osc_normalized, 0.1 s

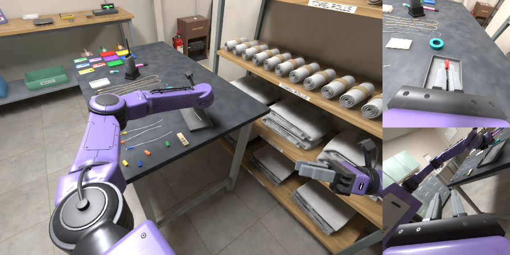R 519 81 140, -55 84 -2, 73 46 -51, 25. L 594 642 68, 32 81 -50, 93 -37 0, 8. Camera 105 62 554, 49 55 -68, 75 -66 0

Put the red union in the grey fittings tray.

[0.000, 0.000, 0.000, 0.000, 0.000, 0.000, 0.47, 0.009, 0.005, -0.039, 0.000, 0.000, -0.007, 0.88]
